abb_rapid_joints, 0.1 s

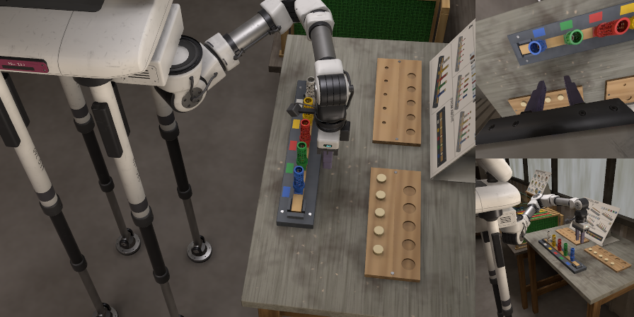R joints -45 106 75 119 68 95 101, 616 -123 1028, -1 0 -100, -2 100 0, 36. Torso joints 618. Base. Camera 683 -1177 2352, -16 60 -78, 98 18 -7
MoveAbsJ [-45.1,105.9,74.5,119.2,68.2,95.1,101.4], vmax, fine, tool0;
g_MoveTo 36.4;
Set_torso [618.2];
Set_base [0.0,0.0,0.0];

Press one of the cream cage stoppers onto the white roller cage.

MoveAbsJ [-44.4,104.7,76.9,111.3,71.3,96.5,109.0], vmax, fine, tool0;
